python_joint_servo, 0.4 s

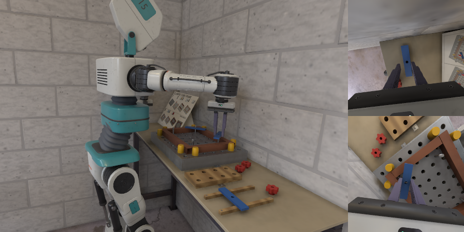R joints 87 55 -88 106 -92 90 15, 449 -266 122, 0 1 -100, -57 82 1, 28. L joints 100 84 -117 100 88 -73 96, 379 486 45, -1 0 -100, 98 -18 -1, 38. Torso joints 389. Base. Camera -353 -1058 424, 54 82 -19, 84 -54 3
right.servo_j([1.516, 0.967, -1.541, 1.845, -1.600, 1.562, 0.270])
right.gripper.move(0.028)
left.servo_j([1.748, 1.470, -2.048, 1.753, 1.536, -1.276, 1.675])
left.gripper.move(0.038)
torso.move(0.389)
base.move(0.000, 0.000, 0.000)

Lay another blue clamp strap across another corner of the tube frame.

right.servo_j([1.502, 0.971, -1.546, 1.847, -1.612, 1.548, 0.269])
right.gripper.move(0.000)
